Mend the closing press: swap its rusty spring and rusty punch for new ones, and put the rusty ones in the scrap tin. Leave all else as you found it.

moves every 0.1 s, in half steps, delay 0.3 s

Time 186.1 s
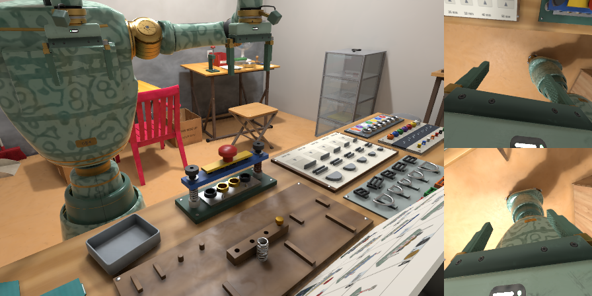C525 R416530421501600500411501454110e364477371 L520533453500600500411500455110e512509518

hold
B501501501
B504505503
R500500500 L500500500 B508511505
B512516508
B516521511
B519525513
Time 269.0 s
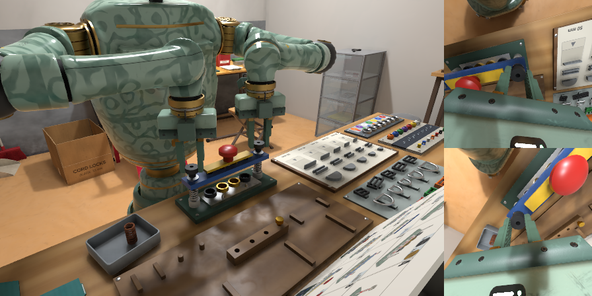C525 R483570377500600500598500481027e419518344 L522571408499600500600501497028e571527460

R502498500500576502500 L500502500500576500500
R502498500500542502512 L500502500500542498511
hold
hold
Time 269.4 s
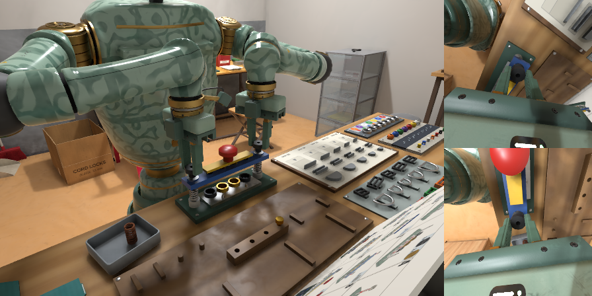C525 R483570377501600500557500418027e420524345 L522571408500600500570501428028e569533460

R498500502
hold
hold
hold
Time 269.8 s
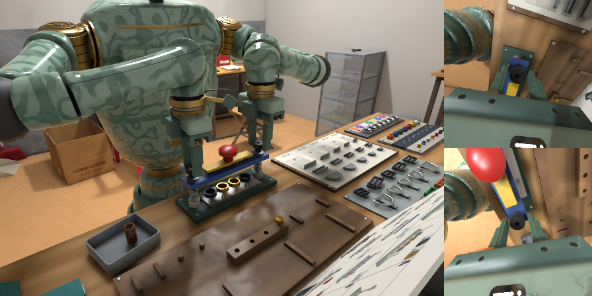C525 R484570377500600500548500412039e420524345 L522571408500600500561500421039e569534459

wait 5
R500500502
hold
hold
hold
R498498500500454500500 L500498502500454500500
R498498500500408500500 L500498502498408500500
R500498500500388498500 L500498500498388500500e510468503
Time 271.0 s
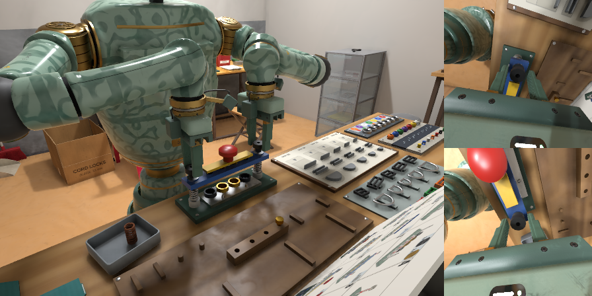C525 R484570377500600500548500412039e420524345 L522571408500600500562500421039e569534459

R500500502502386498500 L498498500498386502500
R500500500500386500500 L498498500500386502500
R498498500500386500500 L500500502500386500500
R500498500500386500500 L500500500500386500500
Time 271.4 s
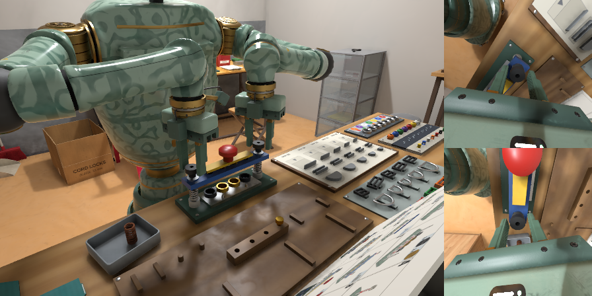C525 R484570377500600500586500448039e420520344 L522571408500600500593500463039e571529460

R500498500500386500500 L498498500500386500500e504470497
R500498500500386500500 L498498500500386500500
R498498502502386500500 L500498500498388500500
R498498502502386500500 L500498502498386500500
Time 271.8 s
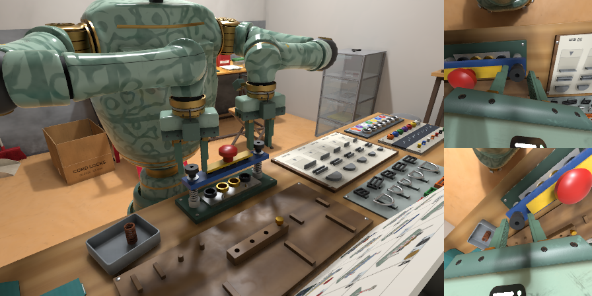C525 R484570377500600500592500538039e421511344 L522571408500600500585500553039e573519459

R498498500502386500500 L498498502500386500500
R500500500500386498500 L498498500500386502500
R500500500500386498500 L500498500500386502500
R500498502502386500500 L500498500500386500500
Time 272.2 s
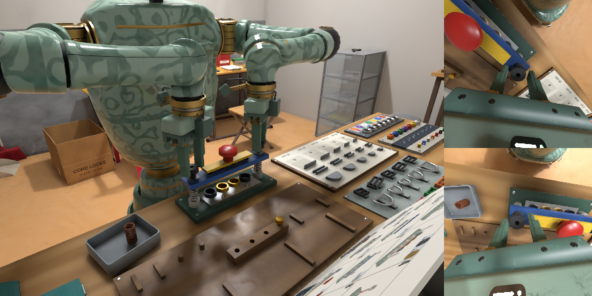C525 R484570377499600500534500594039e421506344 L522571408500600500518500598039e573512459

R500498502502386500500 L498498500500388500500e495472495
R498500500500386500500 L498498500500386500500
R498500500500386500500 L500500502500386500500
R500498500500386500500 L500498502500386500500
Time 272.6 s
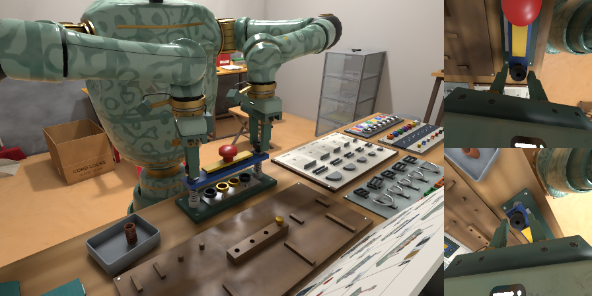C525 R484570377500600500453500588039e421501344 L522571408500600500440500580039e572505458

R500498500502388500500 L498498500498388500500
R498498500502386500500 L498498500498386500500
R500498500500386500500 L500500502500386502500
R500500502500386500500 L500498502500386502500
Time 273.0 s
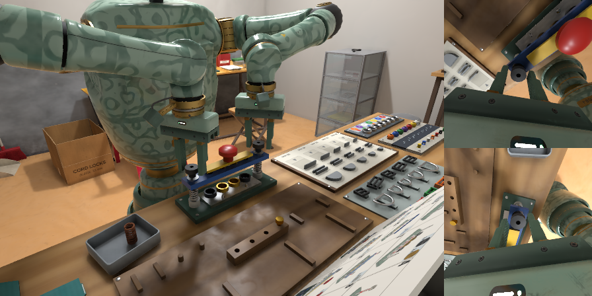C525 R484570377500600500406500535039e422497345 L522571408500600500402500520039e571499458

R500498502500386500500 L500498500500386500500
R498500500502386500500 L498498500500386500500
R498498500502394500461 L498498500498394500461e487472496
R500500500500434500500 L498498500498434500500
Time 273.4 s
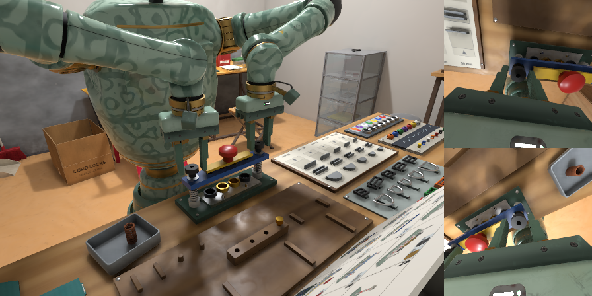C525 R484570377500600500411500455039e423493346 L522571408500600500419500441039e569492457

R500498502500484500500 L500500502500484500500
R500498502500542500500 L498500500500544500500
R500498502498588500500 L498500500500588500500
R500498502498610500500 L498500500500610500500
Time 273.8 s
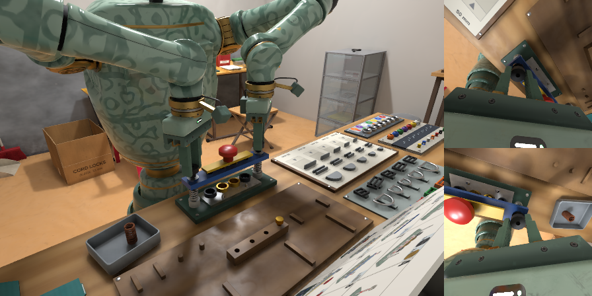C525 R484570377500600500460500408028e423490347 L522571408500600500476500403027e567485456

R500498502498614500500 L500500500500614500500
R502498502498614500500 L500500502500614500500
R502498502498614502500 L500500502500614500500
R502498502498614502500 L500500502500614500500
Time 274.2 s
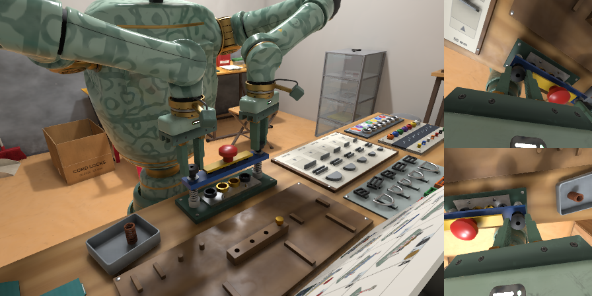C525 R483570377500600500421501438028e422493346 L522571408500600500432500426027e569490457

R502498502498614500500 L500500502500612498500
R502498502500614500500 L500500502500612498500
R502498502500614500500 L500500502500612498500
R502498502500614500500 L500500502500612498500e504540501
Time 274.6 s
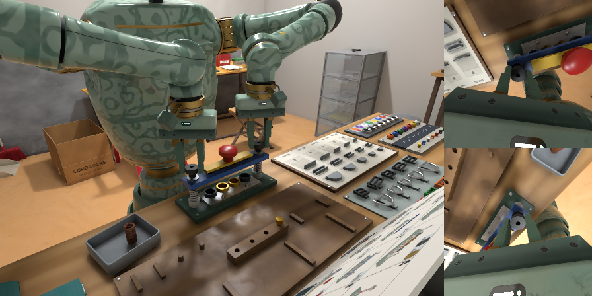C525 R483570377500600500401500516028e422497345 L522571408500600500400500500027e571498458

R502498502500614500500 L502500502500612498500
R502498502498614500500 L502500502500612498500
R502498502498614500500 L502500502500612498500
R502498502500614500500 L502500502500612498500
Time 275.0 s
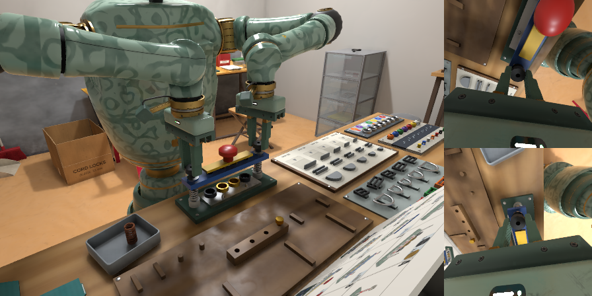C525 R483570377500600500452500588028e421502344 L522571408499600500439500579027e573507459

R502498502498614500500 L502500502500612498500
R502498502498614500500 L502502502500612498500
R502498502498614500500 L502502502500614498500e498540500
R502498502498616500500 L502502502500614498500
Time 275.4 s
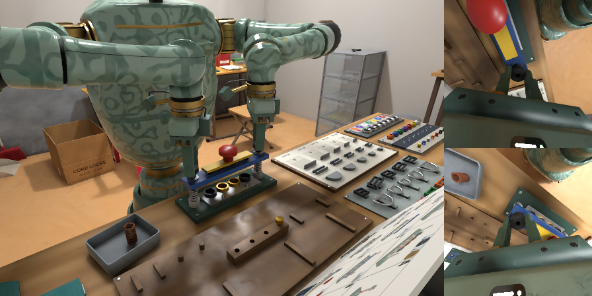C525 R483571377500600500531500595028e420508344 L522571408499600500516500599027e573514459

R502498502498616500500 L502502500500612498500
R502498502498614502500e502520502 L502502500500612498500
R502498502500614502500 L502502500500612498500
R502498502500614502500 L502502500500612498500
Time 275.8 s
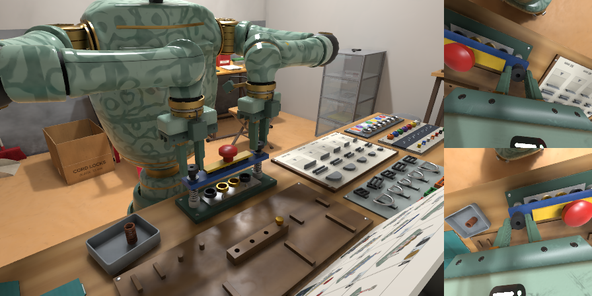C525 R483571377500600500586500551028e420512343 L522571408499600500577500563027e573520460

R502498502500614502500 L502502500500612498500e492542501
R502498502500614502500 L500502500500612500500
R502498502500608502500 L500502500498606500500
R502498502500578500500 L500502500498576500500
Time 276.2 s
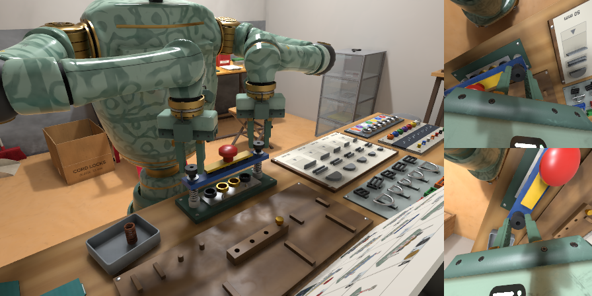C525 R483571377500600500596500472028e419518344 L522571408500600501599501487027e571526460

R502498502502544500511 L500502500500542500512
hold
hold
R500500502500500500500
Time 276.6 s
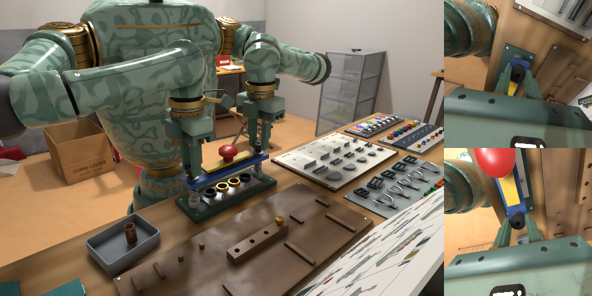C525 R483571377500600500551500414028e420524345 L522571408500600501564501423027e569533460

hold
R500498500
hold
hold
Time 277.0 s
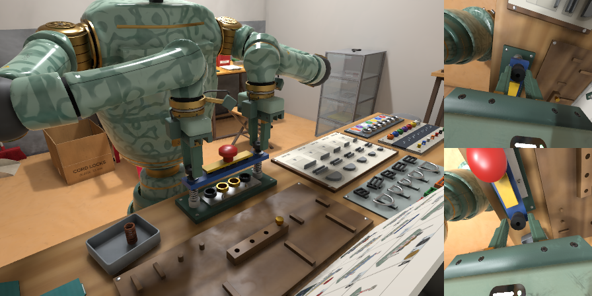C525 R484571377500600500548500412039e420524345 L522571408500600501561501421037e569534460

hold
R500500500500454500500 L500498502498454500500
R498500500500408500500 L500498502498408500500e508474503
R498498502500388500500 L498498500500386500500
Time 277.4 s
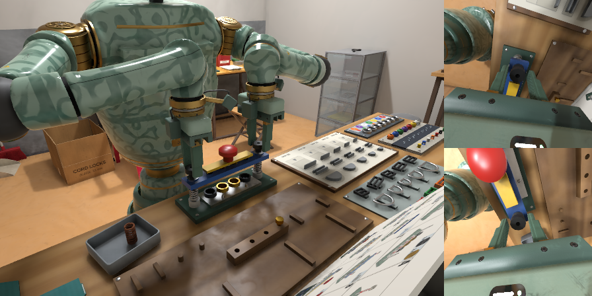C525 R484570377500600500548500412039e420524345 L522571408500600501561501421039e569534460

R498498502500386500500 L498498500500386500500
R500500500500386500500 L500498500500386500500
R500500500502386500500 L500498500498386500500e508468501
R500498500502386500500 L500498502498386500500
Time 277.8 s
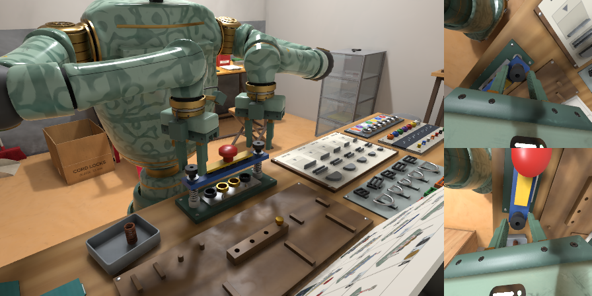C525 R484571377500600500594500467039e420518344 L522571408500600500598500483039e571527460

R498498500500386498500 L498498502500386500500
R498498500500386498500 L498498500500386500500
R498498500500386500500 L498498500500386500500
R500498502500386500500 L500498500498388500500e502472500
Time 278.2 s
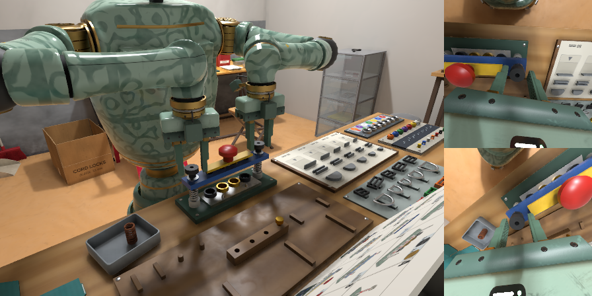C525 R484571377500600500592500538039e420513344 L522571408500600500585500553039e572522460

R500500502502386500500 L500500500498388500500
R500500500502386500500 L498500502500386502500
R500498500500386500500 L498498500500386502500
R498498502500386500500 L500498500500386500500
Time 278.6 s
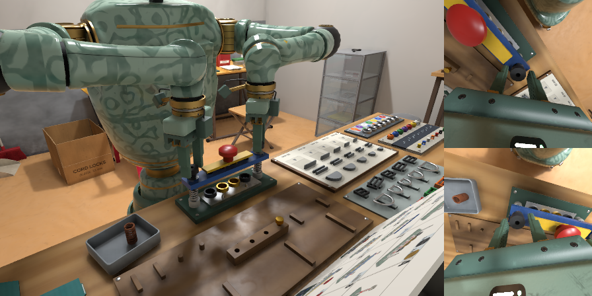C525 R484571377500600500524500597039e421506344 L522571408500600500509500600039e573513459

R498498502500386500500 L500498500500386500500
R500500500502386500500 L500498500500386500500
R500500500502386500500 L498498500498386500500
R500498500502386500500 L498498502498386500500
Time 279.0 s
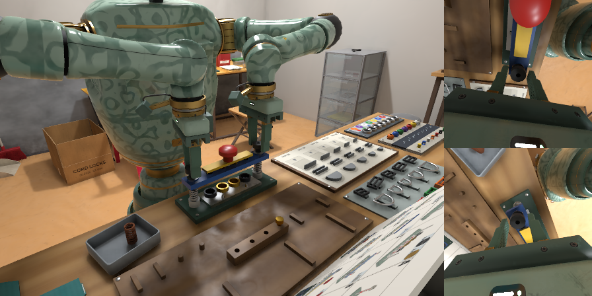C525 R484571377500600499445500583039e422501344 L522572408500600500432500573039e572505458

R498498500500386500500 L500498502500386502500e496472501
R498498500500388500500 L500498500500388502500
R500498502502386500500 L500498500500388500500
R500500502502386500500 L498498500500386500500
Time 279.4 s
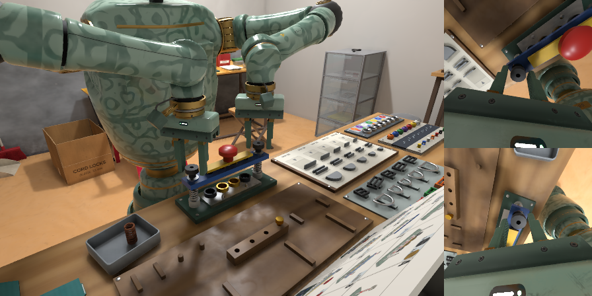C525 R484571377500600500401500515039e422496345 L522571408500600500400500499039e571498458

R498500500500386500500 L498498502500386500500
R498500500500386500500 L498498502498386500500
R500498500500394500461 L500498500498394500461
R500498502500434500500 L500500500500434500500
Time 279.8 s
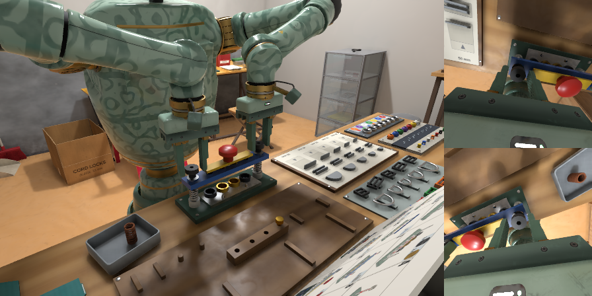C525 R484571377500600500422500437039e423492346 L522571408500600500433500426039e568490457

R500498500500484500500 L500500500500484500500
R500500500500542500500 L500500500500542500500
R500500500500588500500 L500500500500588500500
R500500502500608500500 L500500500502610500500
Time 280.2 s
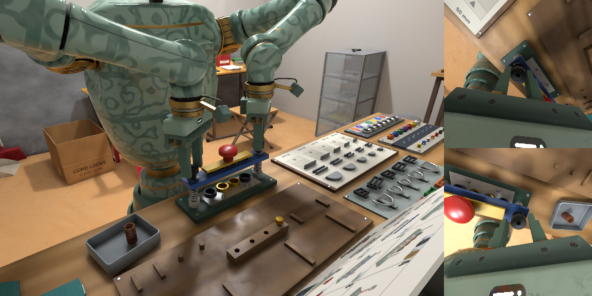C525 R484570377500600500460500408039e424490347 L522571408500600500476500403029e566485456

R501500504500612500500 L500500500502614500500e514544502
R501500504500614500500 L500500500500614500500
R501500504500614500500 L500500500500614500500
R501500504498614500500 L500500500500614498500
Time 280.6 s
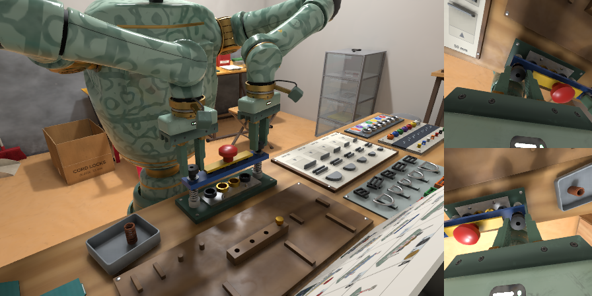C525 R484571377500600500410500456029e423493346 L522571408500600500419500442029e569492457

R501500504498614500500 L500500500500614498500
R503500504500614500500 L500500500500614498500
R503500504500612500500 L500500500500614498500
R503500504500612500500 L500500500500614498500
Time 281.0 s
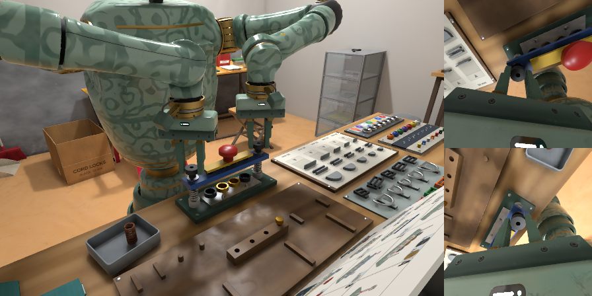C525 R483571377500600500403500526029e422497345 L522571408500600500400500509029e571498458

R505500503500614500500 L500500502500614498500
R505500503500614500500 L500500502500612498500e502540502
R505500503498614500500 L500500502500612498500
R504500501498614500500 L500500502500612500500
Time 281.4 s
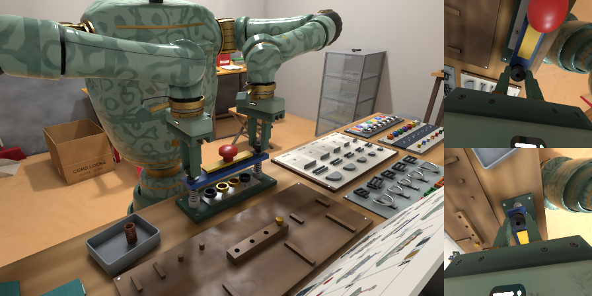C525 R483571377500600500452500588029e421501344 L522571408500600500439500579029e572505459

R504500501498614498500 L500502502500612500500
R504498501498614498500 L500502502500612500500
R504498501498614500500 L502502502500614500500
R504498501498614500500e500520500 L502502502500614500500
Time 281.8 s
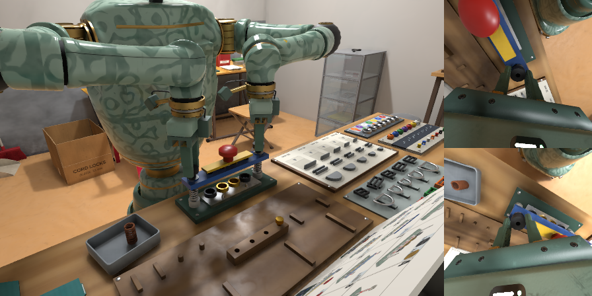C525 R483571377499600500532500595029e421506344 L522571408500600500516500599029e573512459

R504498501498614500500 L502502502500612500500
R504498499498614500500 L502502502500612500500e494540501
R504498499498614502500 L500502502500612500500
R504498499498614502500 L500502502500612498500
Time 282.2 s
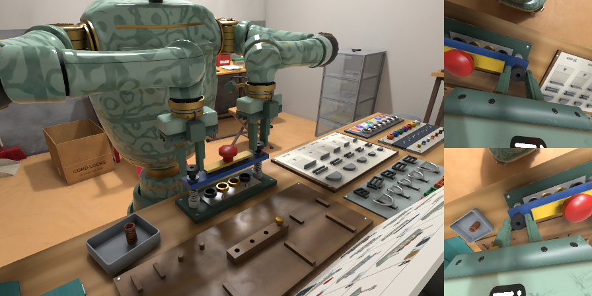C525 R483571377500600501595500532029e420513344 L522571408500600500589500546029e572521460

R502498500498614502500 L500502502500612498500e490538499
R502498500498614502500 L500502502500612498500
R502498500498608502500 L500502502500606498500
R502498502500578502500 L502502502500576498500
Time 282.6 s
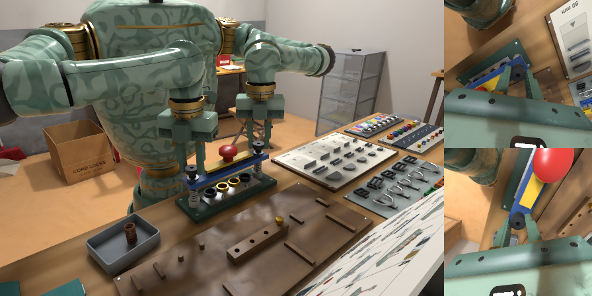C525 R483571377501600501593500462029e419518344 L522571408500600500597500477029e572527460

R502498502500542502510 L502502502500542498511
R502498502500516500500
hold
R498500500
